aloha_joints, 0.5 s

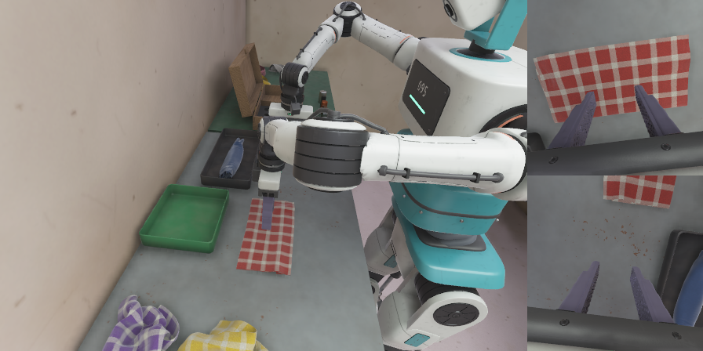R joints 112 47 -125 115 96 -67 -27, 407 -219 112, 0 0 -100, 100 -1 0, 50. L joints 95 14 -113 92 -86 68 -104, 441 30 62, 0 0 -100, 0 100 0, 62. Torso joints 390. Base. Camera 409 623 624, 7 -81 -58, -99 -11 4
[1.654, 0.236, -1.973, 1.598, -1.496, 1.189, -1.811, 0.49, 1.950, 0.816, -2.184, 2.009, 1.678, -1.170, -0.467, 0.39, 0.390, 0.000, 0.000, 0.000]

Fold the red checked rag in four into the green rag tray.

[1.592, 0.220, -2.006, 1.566, -1.548, 1.143, -1.806, 0.52, 1.950, 0.816, -2.184, 2.009, 1.678, -1.169, -0.467, 0.39, 0.390, 0.000, 0.000, 0.000]
